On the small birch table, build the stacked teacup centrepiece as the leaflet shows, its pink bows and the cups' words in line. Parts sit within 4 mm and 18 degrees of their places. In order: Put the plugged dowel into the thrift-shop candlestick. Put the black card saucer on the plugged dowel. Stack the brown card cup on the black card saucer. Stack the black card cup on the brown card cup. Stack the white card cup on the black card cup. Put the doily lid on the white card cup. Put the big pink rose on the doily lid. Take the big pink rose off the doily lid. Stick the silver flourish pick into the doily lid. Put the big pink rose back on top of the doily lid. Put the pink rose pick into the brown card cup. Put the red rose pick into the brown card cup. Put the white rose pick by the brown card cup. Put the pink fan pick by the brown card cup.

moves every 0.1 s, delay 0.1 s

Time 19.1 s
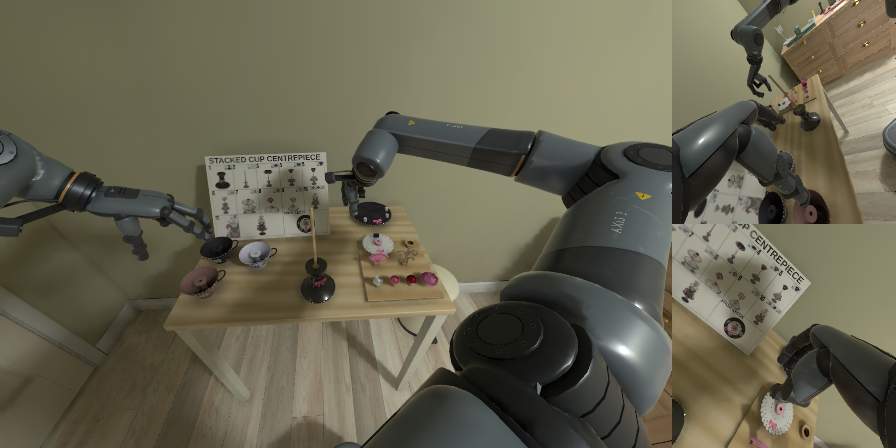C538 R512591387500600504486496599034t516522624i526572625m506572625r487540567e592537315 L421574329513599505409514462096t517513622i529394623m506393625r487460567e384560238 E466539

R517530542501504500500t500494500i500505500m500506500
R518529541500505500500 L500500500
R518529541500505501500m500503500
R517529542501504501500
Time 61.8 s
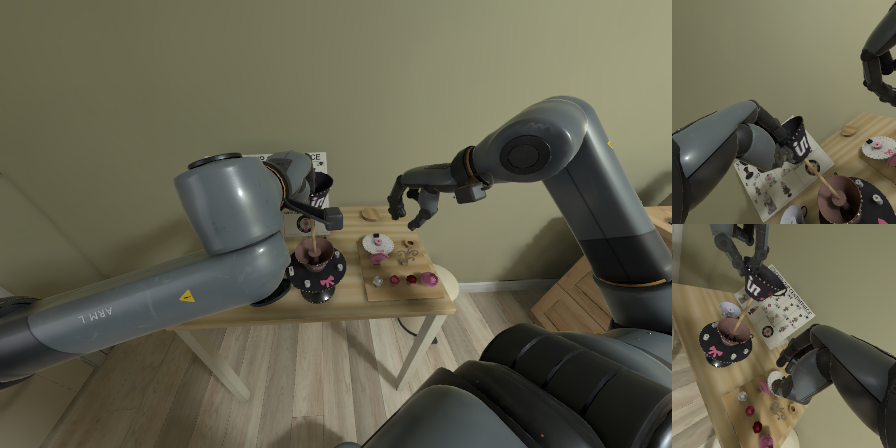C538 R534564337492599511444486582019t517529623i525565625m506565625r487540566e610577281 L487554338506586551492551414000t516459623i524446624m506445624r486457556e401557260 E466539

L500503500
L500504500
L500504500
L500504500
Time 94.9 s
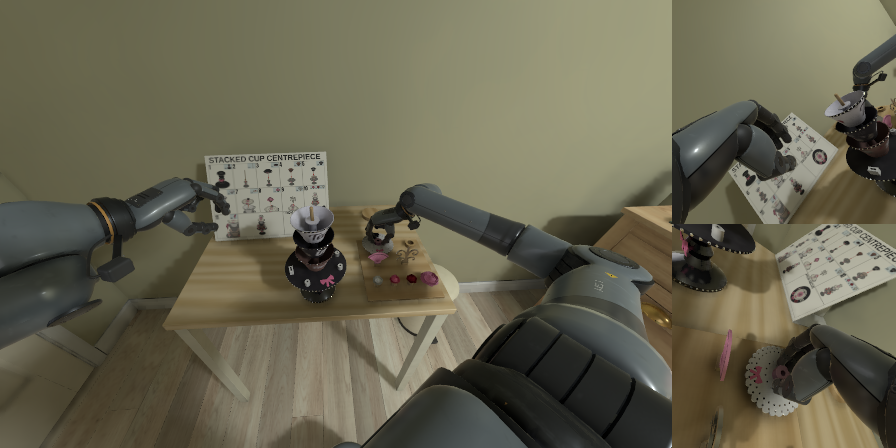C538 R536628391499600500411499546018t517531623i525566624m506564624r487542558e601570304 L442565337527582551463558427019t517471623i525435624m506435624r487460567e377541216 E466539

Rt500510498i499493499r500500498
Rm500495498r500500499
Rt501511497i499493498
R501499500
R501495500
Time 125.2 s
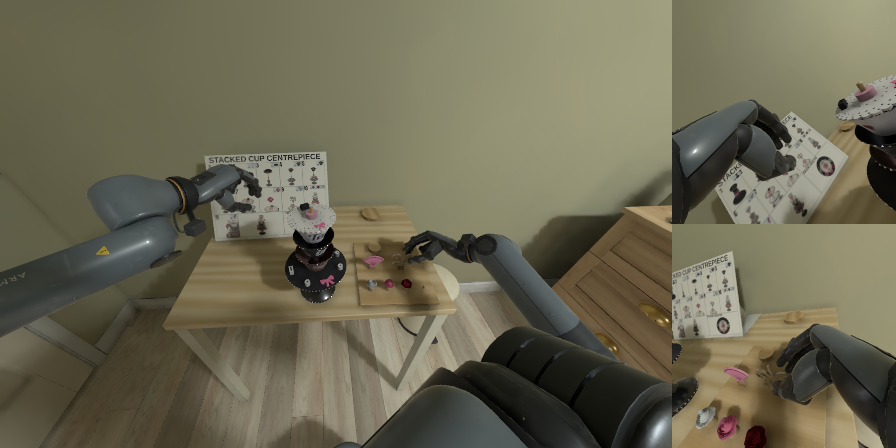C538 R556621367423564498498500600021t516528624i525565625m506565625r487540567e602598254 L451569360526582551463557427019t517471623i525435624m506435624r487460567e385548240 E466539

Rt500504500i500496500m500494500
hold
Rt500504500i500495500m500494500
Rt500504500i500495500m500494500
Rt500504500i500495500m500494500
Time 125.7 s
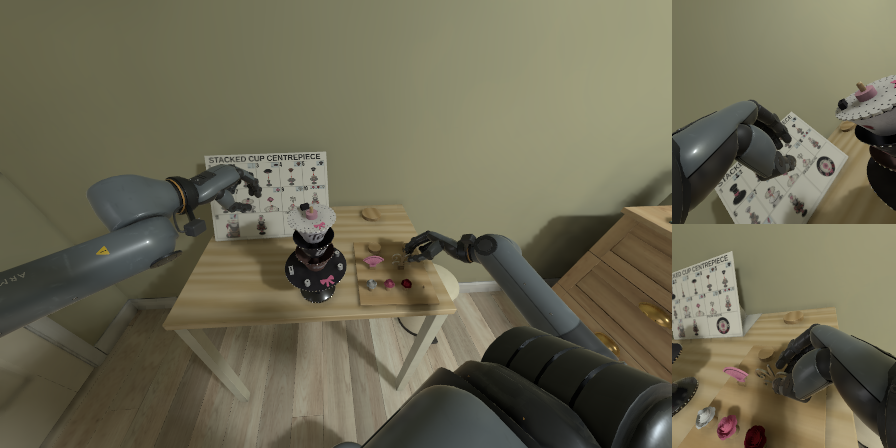C538 R556621367423564498498500600010t517532624i525560625m506558625r487540567e602598254 L451569360526582551463557427019t517471623i525435624m506435624r487460567e385548240 E466539

Rt500504500i500495500m500494499
Rt500505500i500495500m500495499
Rt500505500i500495500
Rt500501500i500499500m500499500
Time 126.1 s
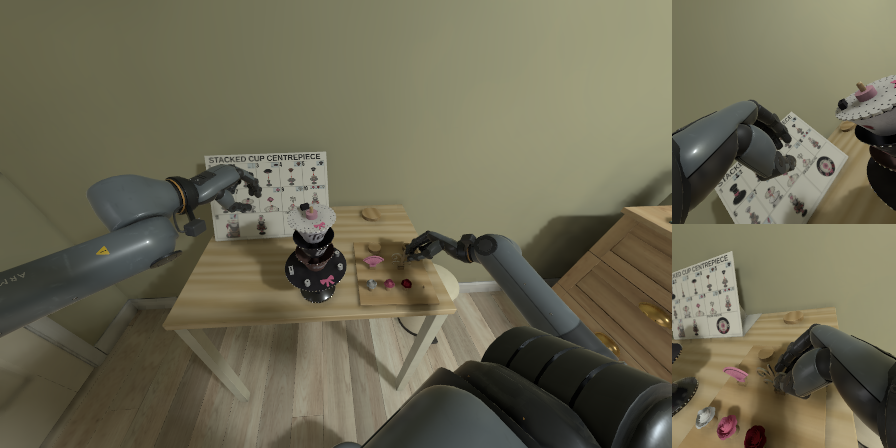C538 R556621367423564498498500600001t516536624i524554625m506553625r487540567e602598254 L451569360526582551463557427019t517471623i525435624m506435624r487460567e385548240 E466539

Rt502515494i499493497m500493496r500500498
Rt504530485i499486492m500486491r500500497
Rt506538478i498481490m500481488
Rt506536479m500481488r500500497
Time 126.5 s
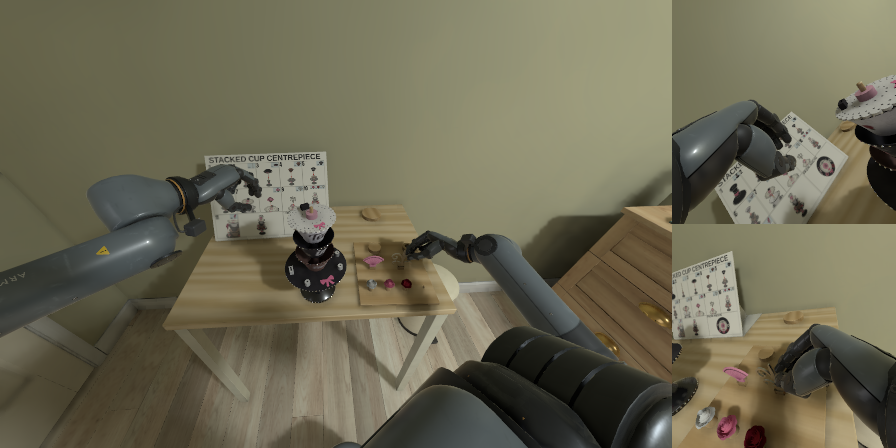C538 R556621367423564498498500600000t516539623i524553624m506552624r487540564e602598254 L451569360526582551463557427019t517471623i525435624m506435624r487460567e385548240 E466539

R500496499i498481491r500500497
R500491499r500500497
R497482500t506535480i498480490m500480488r500500497
R492472501500498500500
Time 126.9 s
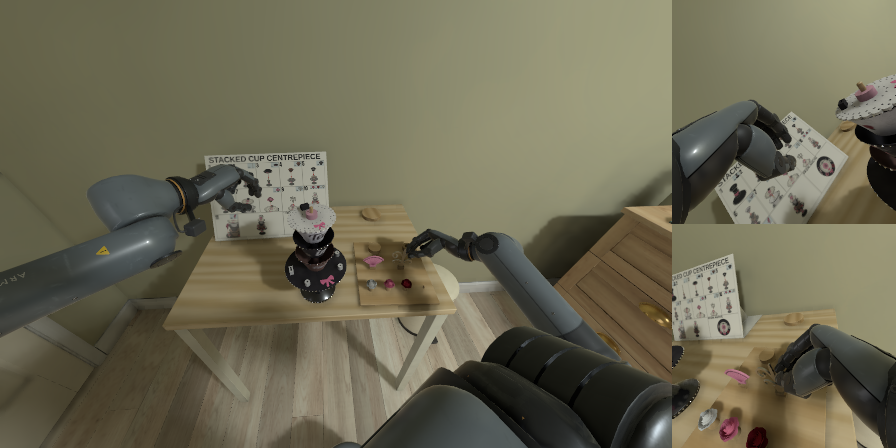C538 R556617367423564498498500600000t516540622i524553624m506552624r487540561e602597254 L451569360526582551463557427019t517471623i525435624m506435624r487460567e384548240 E466539

R484465502500495500500r500501497e509489515
R474460505501491500500e509488524
R468458506501490500500 L500500500
R467457506501490501500r500501499
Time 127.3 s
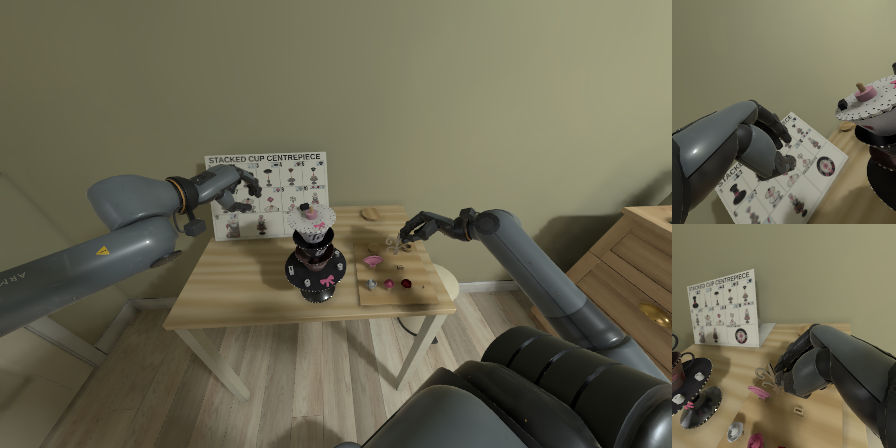C538 R545600369424565490487499599000t516540622i524553624m506552624r487541558e606593264 L451569360525582551463557427019t517471623i525435624m506435624r487460567e384548240 E466539

R467457506501489501500
R467456506501489501500
R467456506501490500500
R466457506501490500500
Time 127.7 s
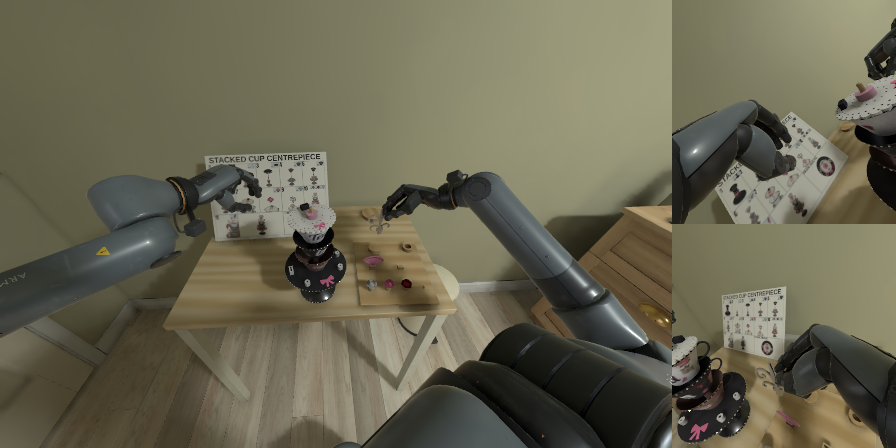C538 R531581371426564479471497596000t516540622i524553624m506552624r487542557e606587280 L451569360525582551463557427019t517471623i525435624m506435624r487460567e384548240 E466539

R466457506501490501500e496477540
R467456506501490501500e494474539
R467456506502490501500e491472538
R467457506502490501500
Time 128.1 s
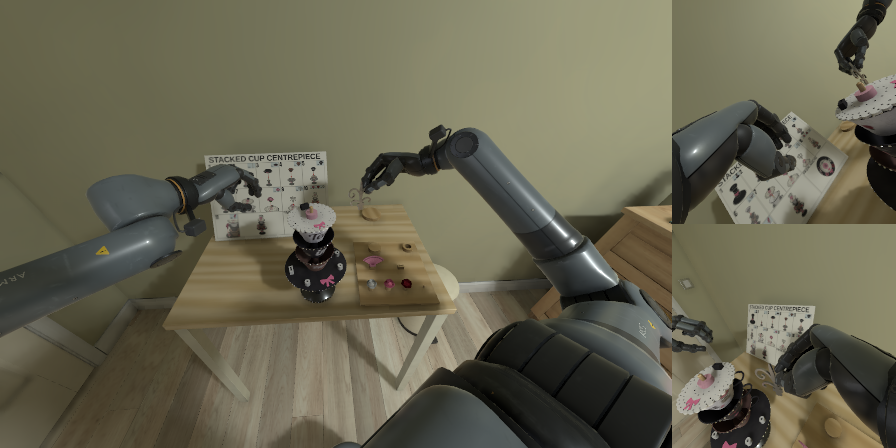C538 R516561373430564469456495590000t516540622i524553624m506552624r487542557e603575298 L451569360525582551463557427019t517471623i525435624m506435624r487460567e384548240 E466539

R465463501501491501500
R463472492501493501500
R460483482501496501500
R458494473500498500500
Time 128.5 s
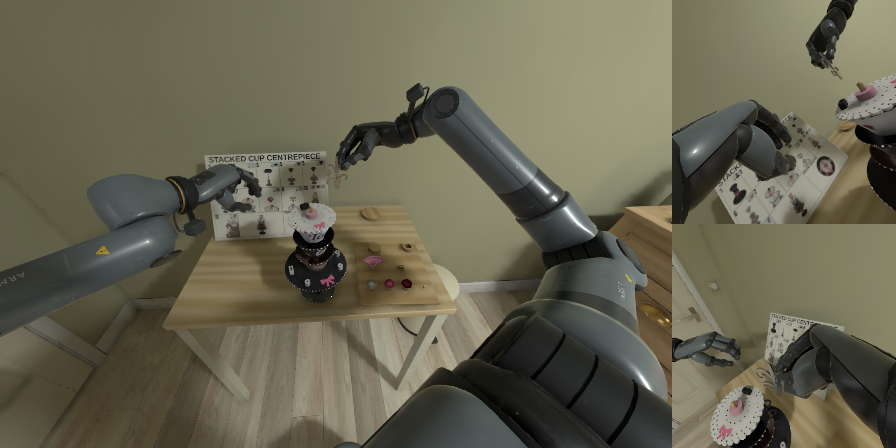C538 R500549370434565462446494584000t516540622i524553624m506552624r487542557e599564309 L451569360525582551463557427019t517471623i525435624m506435624r487460567e385548240 E466539

R461499472e501487502
R470501477500500501500e500489501
R482501486e499494501
R493500494
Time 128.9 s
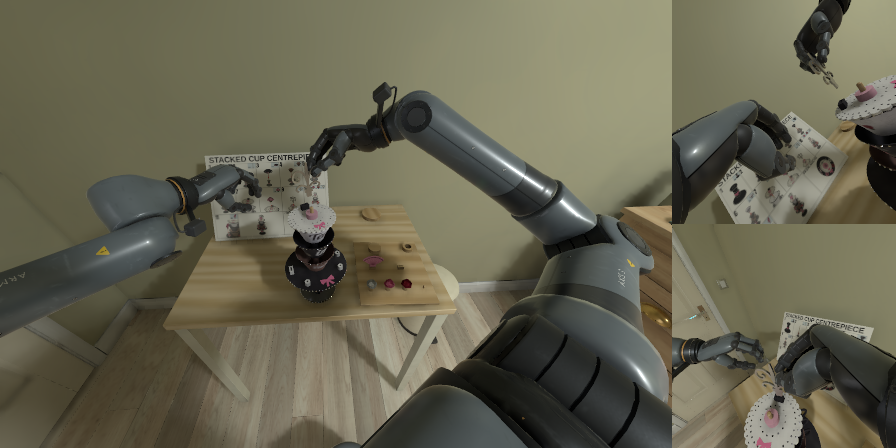C538 R487549361434565461445494584000t516540622i524553624m506552624r487542557e599560310 L451569360526582551463557427019t517471623i525435624m506435624r487460567e385549240 E466539

hold
hold
hold
R499506501503501502500
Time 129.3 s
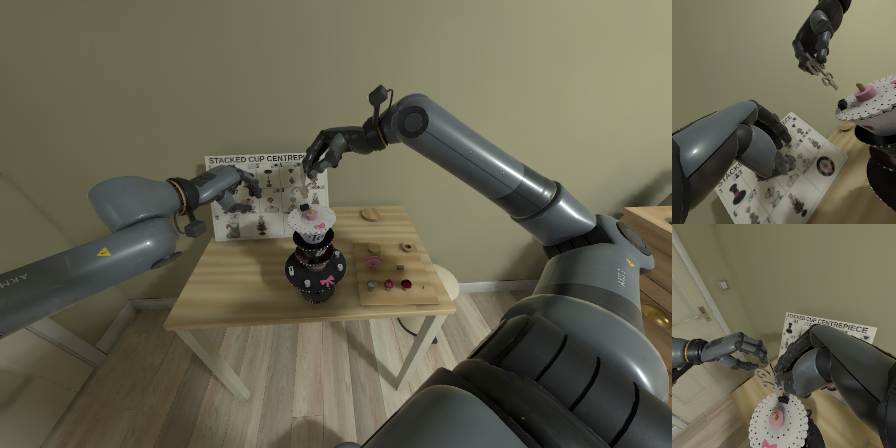C538 R487549360434564461445494584000t516540622i524553624m506552624r487542557e599560310 L451569360526582551463557427019t517471623i525435624m506435624r487460567e385549240 E466539

R498511501506502504500
R499512501505502503500
R500509500
R500505499
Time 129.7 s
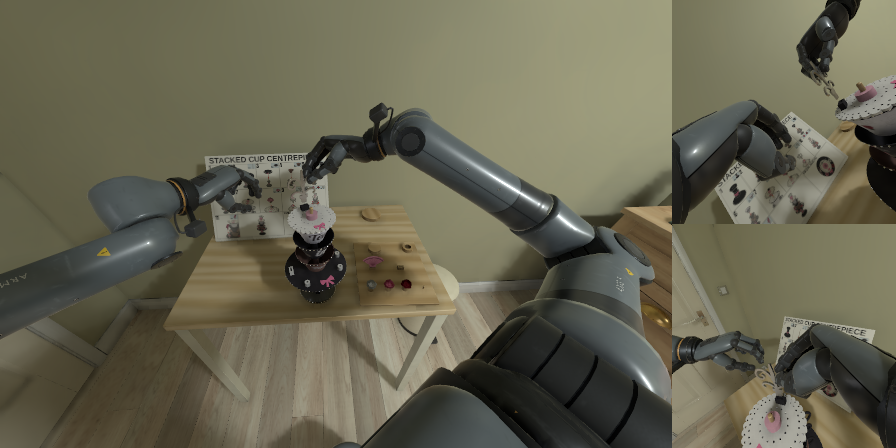C538 R486554361430564467448487584000t516540622i524553624m506552624r487542557e600565307 L451569360526582551463557427019t517471623i525435624m506435624r487460567e384549240 E466539

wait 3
R500500500
R500501500
Rt506534481m500480487r500501499
R500502500
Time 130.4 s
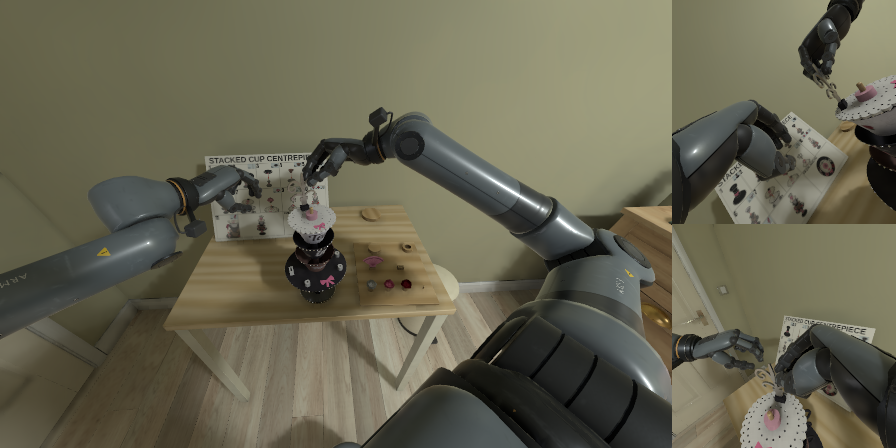C538 R486554361431564467448487584000t516540622i524553624m506552624r487542557e600565307 L451569360526582551463557427019t517471623i525435624m506435624r487460567e385549240 E466539

R500502500
R500502499
hold
hold
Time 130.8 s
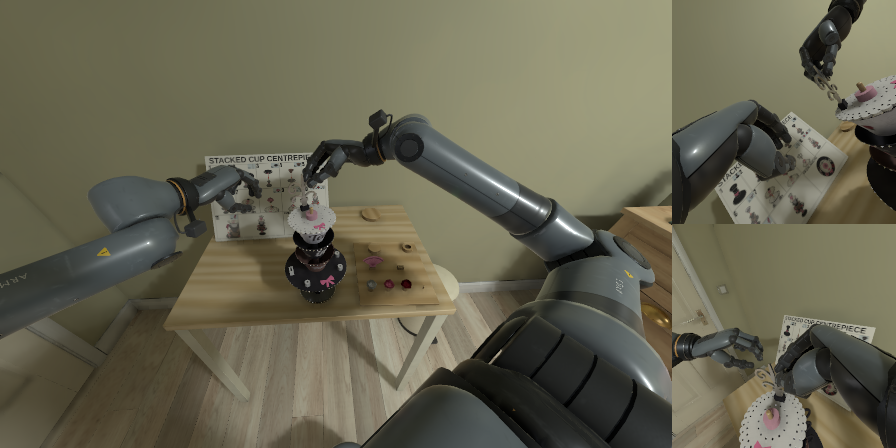C538 R486555361431564467448487584000t516540622i524553624m506552624r486543556e600566307 L451569360526582551463557427019t517471623i525435624m506435624r487460567e385549240 E466539

hold
R500500500
R500501500
R500502500
R500503500
R500504500
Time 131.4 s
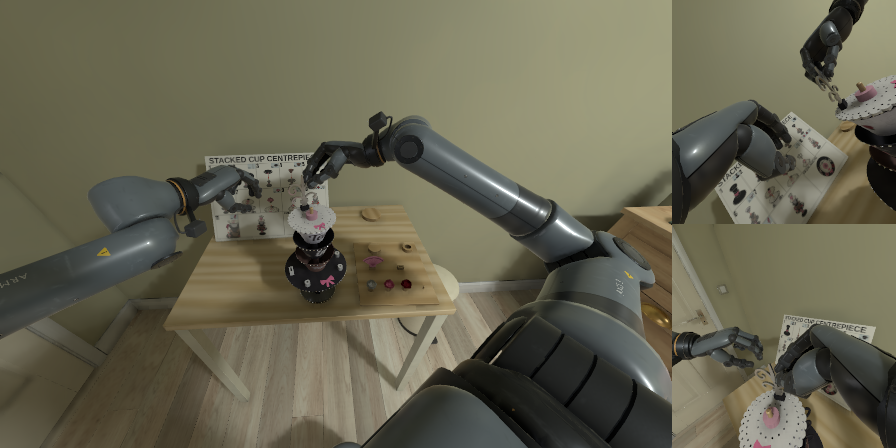C538 R486556361430564467448487584000t516540622i524553624m506552624r486543556e600566307 L451569360526582551463557427019t517471623i525435624m506435624r487460567e385549240 E466539

R500504500
R500503500
R500502500
hold
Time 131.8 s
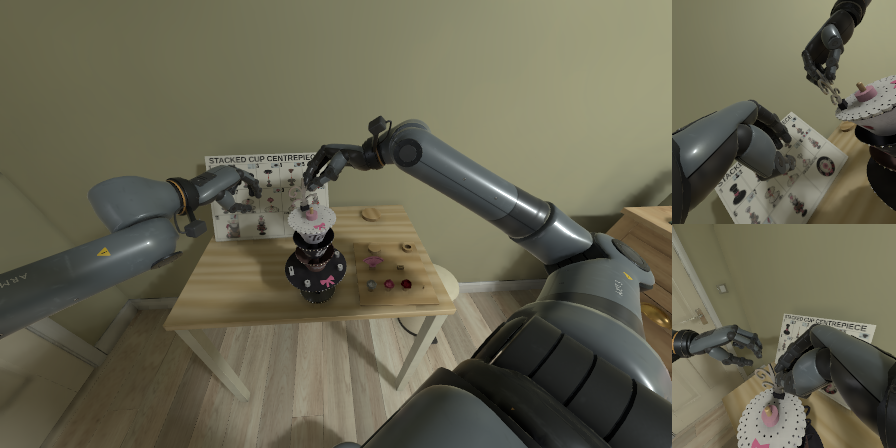C538 R486557361430564467448487584000t516540622i524553624m506552624r486543556e600566306 L451569360526582551463557427019t517471623i525435624m506435624r487460567e385549240 E466539

R500501499
hold
R500500500
hold
Rt503518493i499489496m500489494
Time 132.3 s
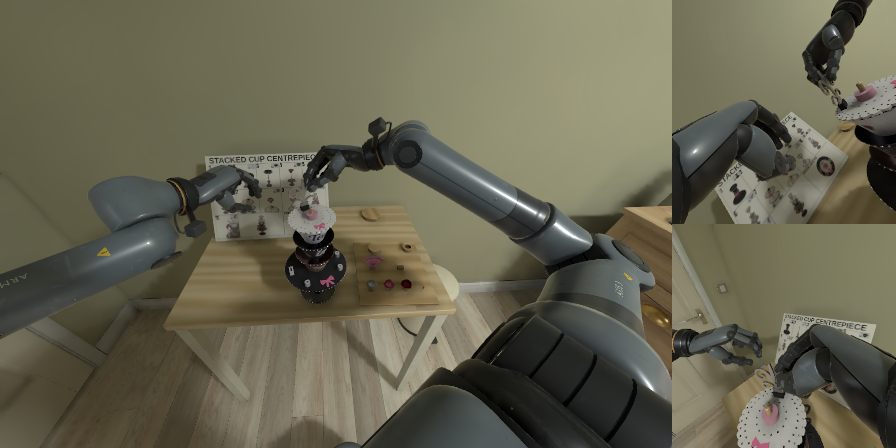C538 R486558361430564467448487584000t516540622i524553624m506552624r486543556e600567306 L451569360526582551463557427019t517471623i525435624m506435624r487460567e385549240 E466539

Rt499500500i500499500m500499500
Rt500499500i500501500m500501500
Rt500499500i500502500m500502500
R499500500t500499499i500502499m500502499
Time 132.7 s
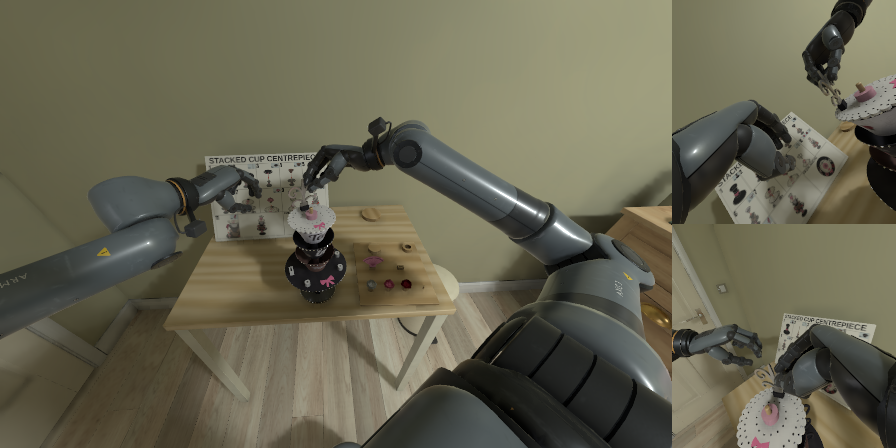C538 R486558361430564467448487584000t516537623i524555625m506553625r486543556e600567306 L451569360526582551463557427019t517471623i525435624m506435624r487460567e385549240 E466539

Rt500498499i500503499m500502499
Rt500494500i501506500m500508500r500499504
Rr500499505
Rt500497501m500505501r500499505
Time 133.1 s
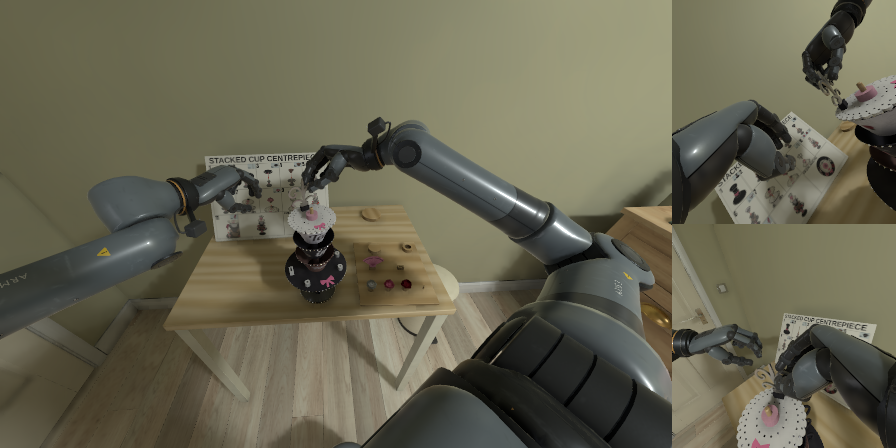C538 R486558361431564467448487584009t517534622i525560624m506559624r487542558e600566307 L451569360526582551463557427019t517471623i525435624m506435624r487460567e385549240 E466539

Rr500499505
Rr500499505
R500499501r500499504
R499499502
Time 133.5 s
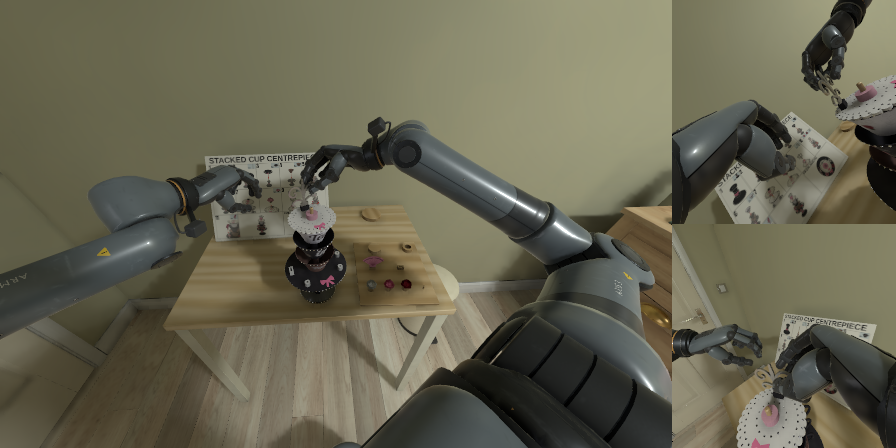C538 R486558361430564467448487584014t516532623i525562624m506562625r487541565e600566307 L451569360526582551463557427019t517471623i525435624m506435624r487460567e385549240 E466539

R499499502
R499499502r500500501
hold
hold
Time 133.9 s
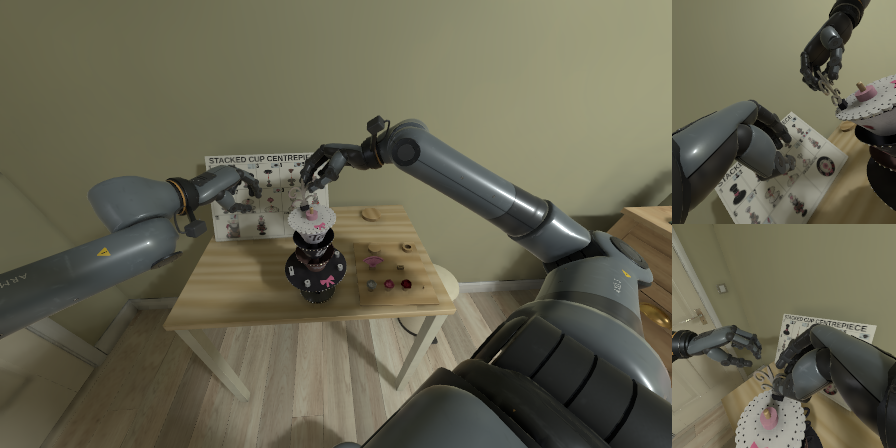C538 R485557362431564467448487584013t516532623i525562624m506562625r487540566e600566307 L451569360526582551463557427019t517471623i525435624m506435624r487460567e385549240 E466539

hold
R503497501
R506494503
R511490506
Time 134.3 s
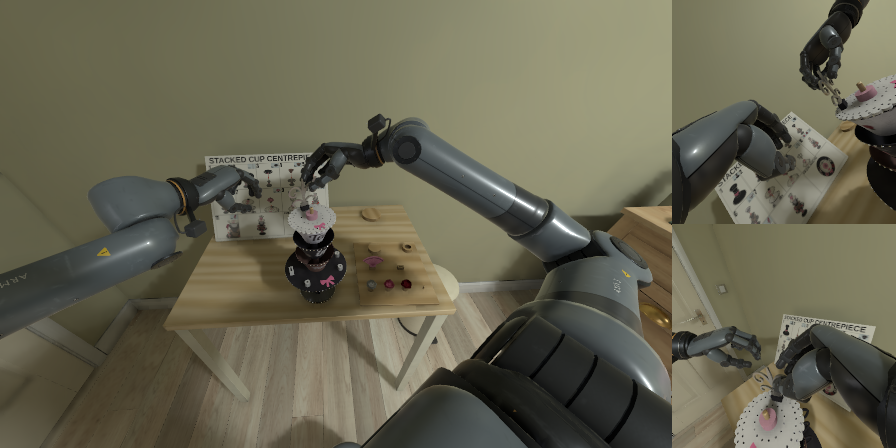C538 R487556362431564467448487584013t516532623i525562624m506562625r487540567e600566307 L451569360526582551463557427019t517471623i525435624m506435624r487460567e385549240 E466539

R516487508m500501500
R525495508498503496500
R533507506496506492500t500499500i500501500
R540516503495507489500m500501500
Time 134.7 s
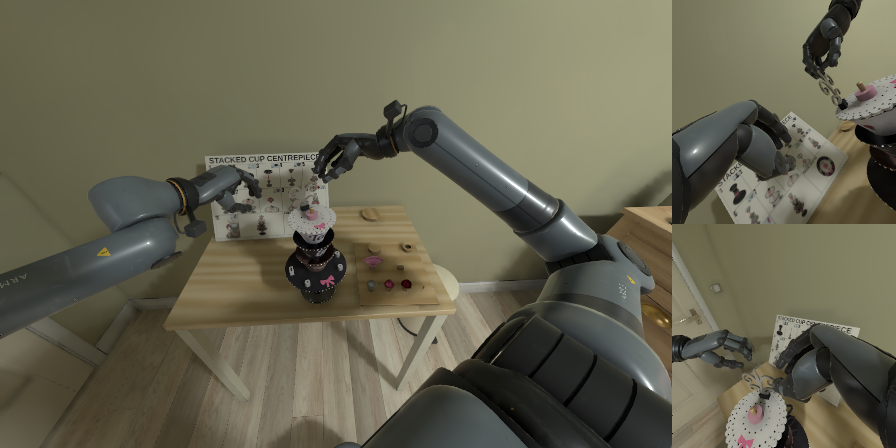C538 R497555366433567468451492587014t516532623i525562624m506562625r487540567e601567304 L451569360526582551463557427019t517471623i525435624m506435624r487460567e385549240 E466539

R544520502494508488500t500498500i500502500m500502500
R547518501493509487500i500502500
R549515500493509486500t500497500i500503500m500502500
R550512499493509486500e510496484
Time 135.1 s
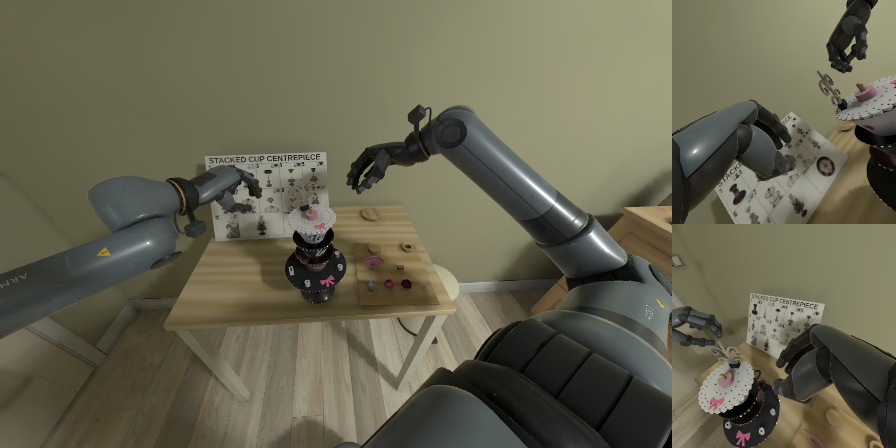C538 R518563366442575470464509593018t516530623i525564624m506564625r487540567e606570296 L451569360526582551463557427019t517471623i525435624m506435624r487460567e384549240 E466539

R550511499493509486500t500497500i500502500m500502500
R550510499493509486500
R549510499493509486500t500498500i500502500m500503500
R549510500493509486500
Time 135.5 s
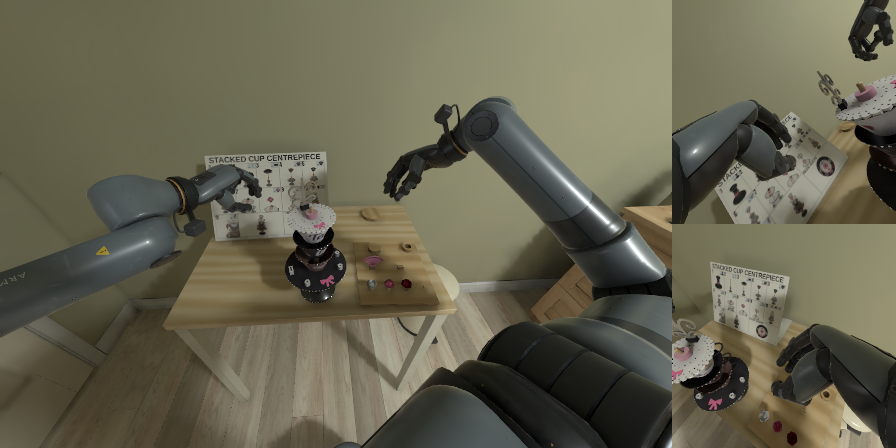C538 R541567366453582469481524595023t516527623i525566624m506567625r487540567e609569290 L451569360526582551463557427019t517471623i525435624m506435624r487460567e384548240 E466539

R550510500493509486500t500498500i500503500m500503499
R550510499492509486500i500502500
R550511499493509486500t500498500i500502500m500502500
R551511500493509485500e505489492
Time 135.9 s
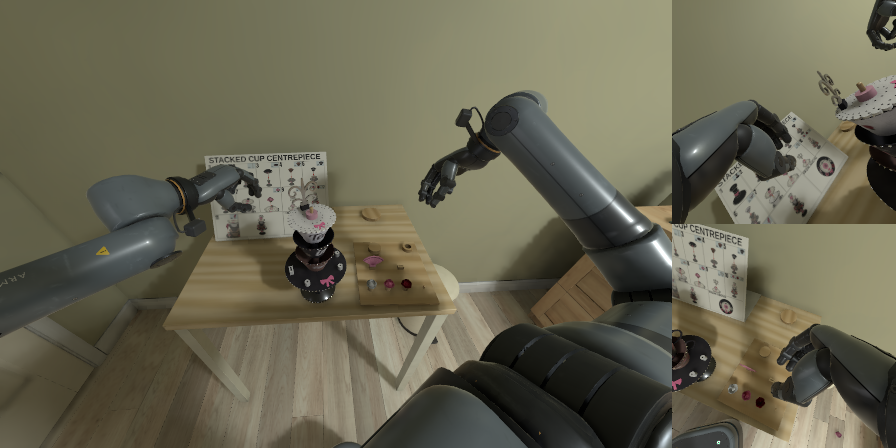C538 R563572365465587466500537593028t516525623i526569625m506569624r487540567e611567286 L451569360526582551463557427019t517471623i525435624m506435624r487460567e384548240 E466539

R551511500493510485500e505485493
R549511500493509486500e506479491
R550511500493509486500e505480492
R550510500493509486500e503483495
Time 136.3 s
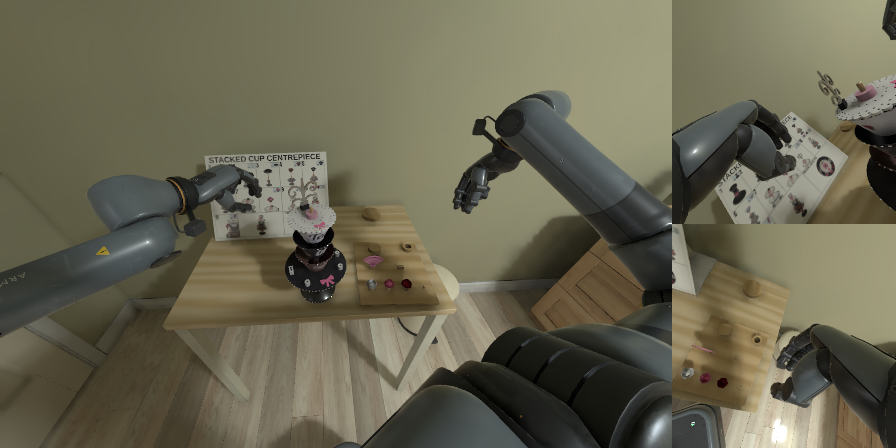C538 R586577365478589460522545587029t516524623i526570625m506570625r487540567e614559282 L451569360526582551463557427019t517471623i525435624m506435624r487460567e385548240 E466539

R551510500493510486500
R551511500493510486500
R550512501494509486500
R550512500494509486500
